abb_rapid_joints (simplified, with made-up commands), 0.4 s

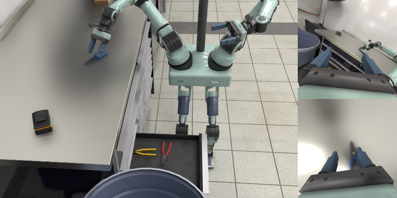R joints -27 -44 -45 107 123 -51 16, 181 -579 500, 54 -35 -77, -55 -83 0, 60. L joints -38 -30 -23 126 60 46 96, 248 65 653, 37 -92 -7, -89 -38 26, 94. Torso joints 264. Camera 1759 -80 1489, -77 -11 -63, -10 99 -4
T_ROB_R: MoveAbsJ [-26.7,-44.2,-45.2,107.4,123.2,-50.6,15.7], v10, fine, tool0;
T_ROB_R: g_MoveTo 59.6;
T_ROB_L: MoveAbsJ [-38.2,-29.9,-22.9,126.1,60.1,46.4,95.8], v10, fine, tool0;
T_ROB_L: g_MoveTo 94.0;
Set_torso [263.7];

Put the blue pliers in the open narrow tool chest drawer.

T_ROB_R: MoveAbsJ [-28.4,-45.5,-48.6,106.3,122.7,-49.5,12.9], v60, fine, tool0;
